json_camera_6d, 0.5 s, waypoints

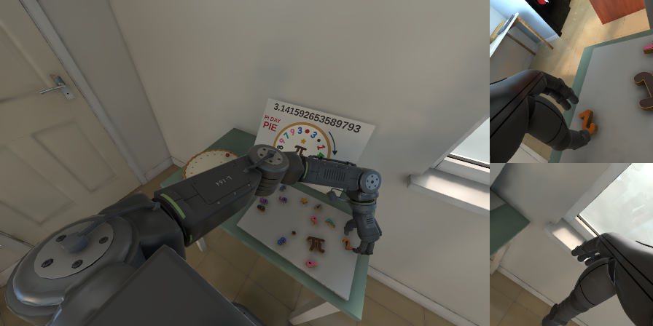R 527 98 265, 0 72 69, 57 -57 60, 81, tips 13 -10 103, 18 89 104, 3 90 105, -11 90 102, -24 88 86. L 330 240 525, 0 72 69, -20 -68 71, 37, tips 13 -14 104, 20 -64 105, 5 -64 105, -8 -33 56, -18 -33 50. Base. Camera 583, 0 -72 -69
{"right": {"position": [0.527, 0.098, 0.265], "rotation": [-0.824, -0.390, 0.411, 0.567, -0.570, 0.595], "gripper": 0.081, "thumb": [0.013, -0.010, 0.103], "index": [0.018, 0.089, 0.104], "middle": [0.003, 0.090, 0.105], "ring": [-0.011, 0.090, 0.102], "little": [-0.024, 0.088, 0.086]}, "left": {"position": [0.330, 0.240, 0.525], "rotation": [-0.980, 0.142, -0.142, -0.201, -0.677, 0.708], "gripper": 0.037, "thumb": [0.013, -0.014, 0.104], "index": [0.020, -0.064, 0.105], "middle": [0.005, -0.064, 0.105], "ring": [-0.008, -0.033, 0.056], "little": [-0.018, -0.033, 0.050]}, "base": [0.000, 0.000, 0.000]}

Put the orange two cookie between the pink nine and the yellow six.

{"right": {"position": [0.527, 0.098, 0.265], "rotation": [-0.824, -0.390, 0.412, 0.567, -0.570, 0.595], "gripper": 0.081, "thumb": [0.013, -0.010, 0.103], "index": [0.018, 0.089, 0.104], "middle": [0.003, 0.090, 0.105], "ring": [-0.011, 0.090, 0.102], "little": [-0.024, 0.088, 0.086]}, "left": {"position": [0.329, 0.249, 0.538], "rotation": [-0.978, 0.147, -0.150, -0.210, -0.676, 0.707], "gripper": 0.042, "thumb": [0.013, -0.012, 0.104], "index": [0.019, -0.067, 0.105], "middle": [0.005, -0.066, 0.105], "ring": [-0.008, -0.034, 0.055], "little": [-0.018, -0.033, 0.049]}, "base": [0.000, 0.000, 0.000]}
